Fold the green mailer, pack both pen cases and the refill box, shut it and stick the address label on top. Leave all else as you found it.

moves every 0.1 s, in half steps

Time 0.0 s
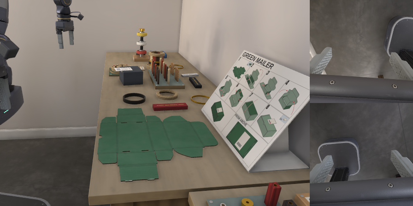C523 R420561370500600500487500401110e347475373 L388564593500600500487500401110e348472535

R498498499 L498498499
B503498502
R497500500 B511494508
B521487515
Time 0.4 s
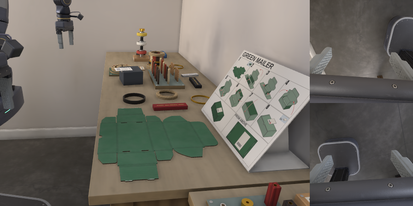C523 R424561370500600500488500401110e350475372 L388564592500600500488500401110e349472534

B531481522
B540477528
B547473533
B551470536
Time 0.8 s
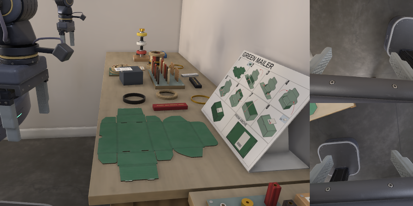C523 R449561366500600500497500400110e372475363 L394564584500600500497500400110e358472524

B554469538
B555469539
B553470538
B549473535
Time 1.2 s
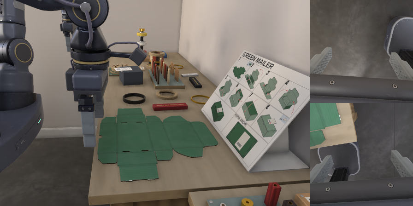C523 R478562365499600500508500400110e405475353 L400564576500600500508500400110e372472511

L493500502 B544475532
B536479525
B527483519
B517489513
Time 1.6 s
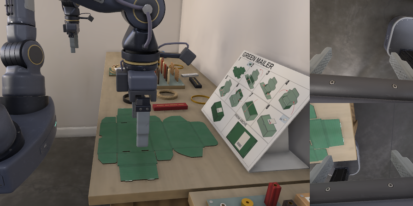C523 R501561367499600500516500401110e428475349 L406564570500600500516500401110e383472504

B507496506
hold
hold
hold
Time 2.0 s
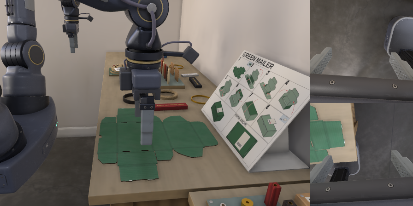C523 R502561367500600500517500401110e431475349 L405564571500600500517500401110e384472503

hold
hold
R498498499
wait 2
R498500499 L498500499
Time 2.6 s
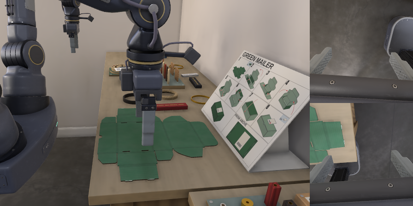C523 R502561367500600500517500401110e431475349 L406564571500600500517500401110e384472503

R498508499e500508500 L498506499e500508500
R498520499e500522500 L498520499e500522500
R498534499e500536500 L498536499e500536500
R498546499e502542501 L498546499e500542503
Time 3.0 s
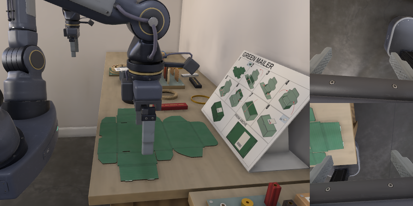C523 R502567367500600500517500401110e432480349 L406570570500600500517500401110e384476503

R498552499e503542500 L498550499e502542504
R498546499e503542500 L498546499e500542503
R498536499e498540499 L497536500e500540500
R496538499e498540499 L497538500e500540500
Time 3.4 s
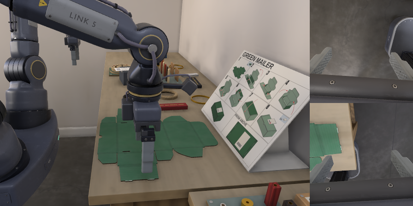C523 R503576367500600500517500401110e432489349 L406579571500600500517500401110e385485504

R497538498e499538502 L498536499e498540499
R498538499e499540502 L498536499e498540499
R500538500e500542500 L498538499e498542499
R498534499e498542499 L498536499e500542497
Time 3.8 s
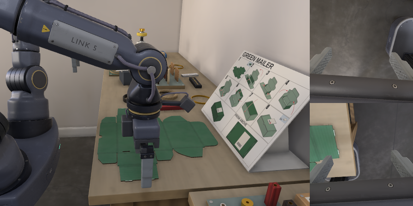C523 R502586367500600500517500401110e432498349 L406589570500600500517500401110e384495504

R498522499e496536499 L498522499e499534494
R498510499
hold
L498500499
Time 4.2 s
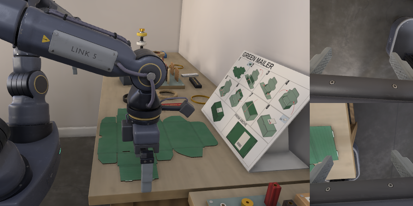C523 R502588367500600500517500401110e431503349 L406591571500600500517500401110e384499503

hold
hold
R484472533502500491490 L531480466501512498460
R472444569502500484500 L564458436501524498460
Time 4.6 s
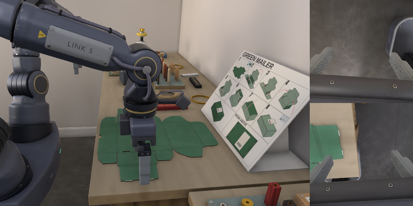C523 R500584373504600501517500401110e429502349 L411588566500600501510501401110e383498501

R466434580503500482500 L573448425504530498460
R468436581503500482500 L573450425502530497500
R468440584505500481500 L576450424501530498500
R466442587503500480500 L576450424501530498460
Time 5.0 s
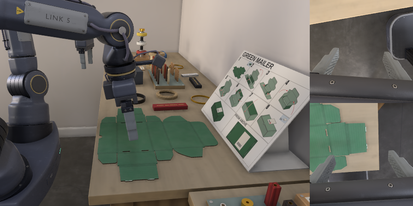C523 R494572388516599503517500401100e418499349 L425579552502600503491503400083e378496492

R466450590503500480500 L576450424501530496460
R464460596505500481500 L576450424501528496460
R464474596505500481500 L574452426501528498460
R466484590503500480500 L573452428501528498460
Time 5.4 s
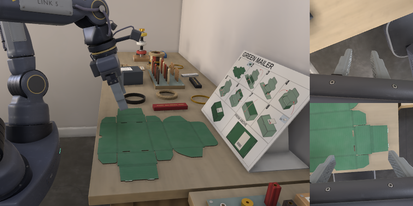C523 R486563412533594505516499401100e416499349 L444566533504600504466505406028e375497491

R476492557503500487500 L574452426501530498465
R491498518 L574452426501530496500
L577456423501530496500
L577460423501528498500
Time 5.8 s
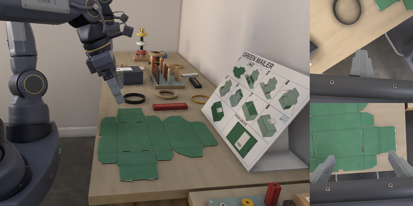C523 R484563417537593506516500401100e417499350 L461556517507600504446507416000e379498499

L581464421501530498500
L578470424502530497500
L579474420502532497500
L579480420502532497500
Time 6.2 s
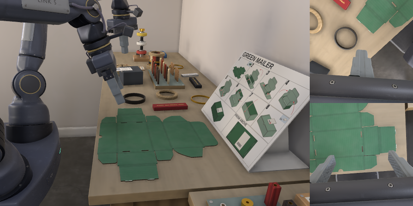C523 R484563417537593506516500401100e417499350 L479550499509600504428509431000e395502510

L579486420501532496500
L581490418501532496500
L582490416502532497500
L582490416502532497500
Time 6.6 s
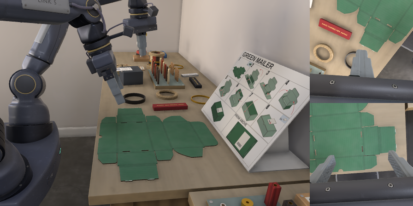C523 R484563417537593506516500401100e417499350 L496548484511599503415511449000e419508511

L579490420502532497500
L574492426502530497500
L547494453502518497500
L512498484
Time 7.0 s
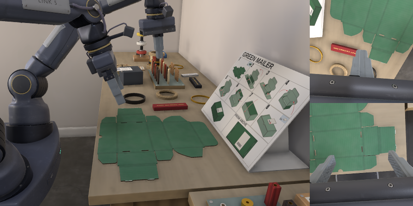C523 R484563416537593506516500401100e417499350 L511546469513599503407513467000e437514501

hold
L498498503498500499500
hold
R500502503501500498500 L503506502
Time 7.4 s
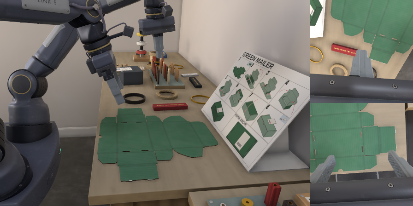C523 R484563417537593506516500401100e417499350 L511546469514599502407514467000e437514501

R505524516502500491500 L524534508500500503500
R512546530503500482500 L549566518500498507500e548542499
R518558536503500480500 L563584523498498509500
R516558535504500478500 L563586523498498509500
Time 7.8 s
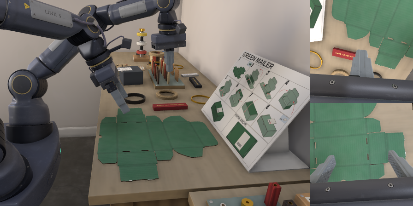C523 R487573423548587507516500401100e421499353 L522561473508600501406508466000e446521501

R513558535504500478500 L561584522501496508500
R513558535504500478500 L560584521501496508500
R516558535503500477500 L559584518498498509500
R514558534504500478500 L557586518500498507500
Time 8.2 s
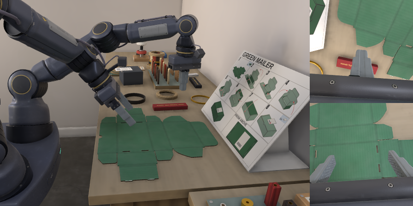C523 R491586431562578509516499401100e431499361 L536580477500600501407501464000e459535495

R508560529505500481500 L547592511
R506562522504500485500 L536596502500500500500
R503564512502500491500 L522598501
R500566503502500494500 L511596499
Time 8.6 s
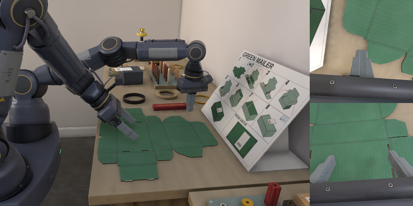C523 R493601435569572511516500401100e441502374 L543602479499600501407500463000e466548492

R499548502 L503562500e509530517
R498530499 L498528499e507518508
R498522499 L498512499e503508502
R498520499 L497510498
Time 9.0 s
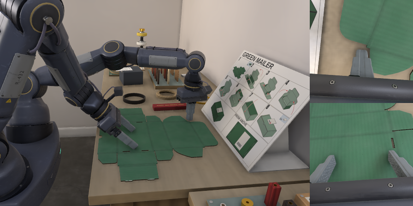C523 R493607435570570511516500401100e447505379 L543609478500600501407500463000e467552495

R498516499
R498516499
hold
hold
R498518496499500504500 L494502501
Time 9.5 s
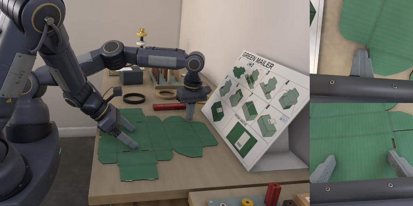C523 R493607435571569512516500401100e448505380 L543609478500600501407500463000e467552495

R498520496 L488500503
L483500502
R496522495 L484500501
L490500497
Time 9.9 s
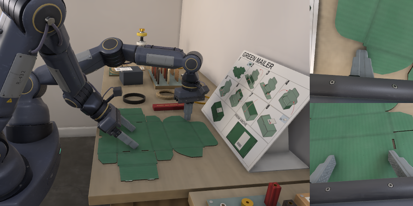C523 R493607435572569512516500401100e448505380 L541609479501600501407501463000e465550498

R496522495
hold
hold
L494500498481500495500
L494498498461498488500
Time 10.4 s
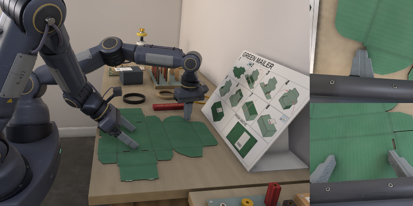C523 R493607435572569512516500401100e448505380 L541609479503600496407501463000e464549502

L494496498454496485500
L495496496457496484500
L494496495461496485500
L495494494465496486500
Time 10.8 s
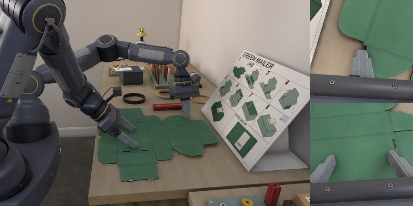C523 R493607435572569512516500401100e448505380 L541609479516592465409501459000e456550519

L494496495479492491500
L494496495493486500500
L495494496496482505500
L495490496495482509500e496498502
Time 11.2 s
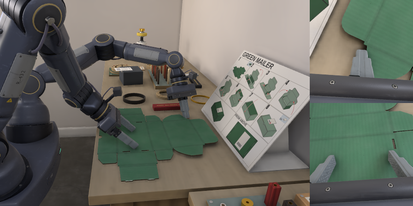C523 R493607435572569512516500401100e448505380 L541608479523588459414499450000e452549524

L495486496493486512500
L494480495491490515500
L492474494489494517500
L491468495492498517500
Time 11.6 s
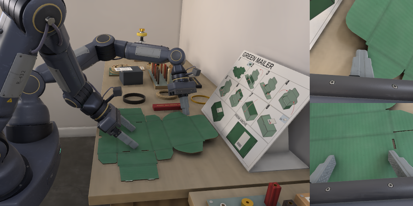C523 R493607435572569512516500401100e448505380 L540604479518588455419488443000e453550523

L489464494497500513500
L486460495500502510500
L483458492501502508500
L480460493503502510500
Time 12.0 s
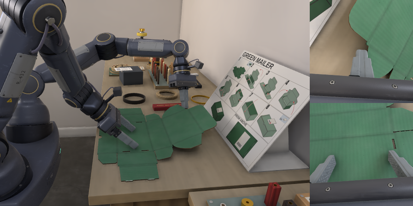C523 R493607435572569512516500401100e448505380 L538597479511589455420481443000e455547519

L478460493504504508500
L475460493505506506500
L472460494508506506500
L468460493508506506500
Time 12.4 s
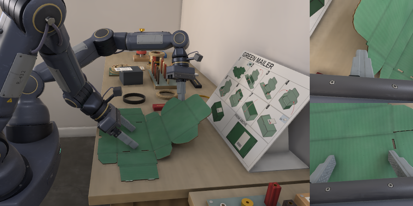C523 R493607435572569512516500401100e448505380 L533589478505591459419479445000e454542516

L462462491505508504500
L457462490502508501500
L453464489499508502500
L449466488499510502500
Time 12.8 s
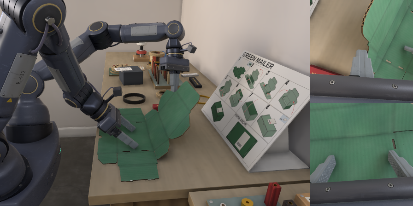C523 R493607435572569512516500401100e448505380 L525580476502592460417480449000e449536518

L440472487499512502500e465476523
L431476485502514501500e459476527
L424484487506526502500
L423492489511540506500
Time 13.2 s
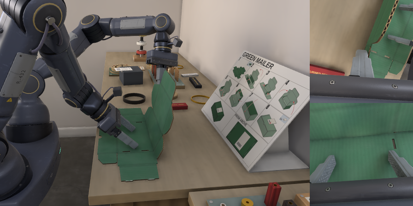C523 R493607435572569512516500401100e448505380 L511576474496593462411480460000e440530523

L429502488521546509500
L433508486530546508500
L434518484531532509500
L438530485528514506500
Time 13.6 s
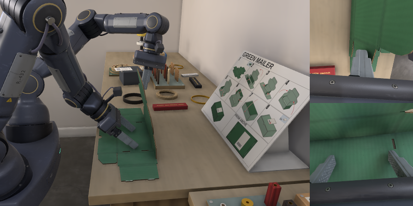C523 R493607435572569512516500401100e448505380 L496578471482597484403479485000e439526519

L453540479522504504500
L469546471513502503500
L484550462507502500500
L496546462e527520491
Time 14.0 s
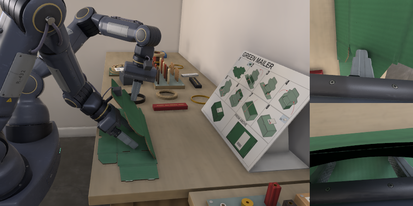C523 R493607435572569512516500401100e448505381 L488586467480598496403479485000e440524516

L506536469
L508526483
L505518491
L503506500
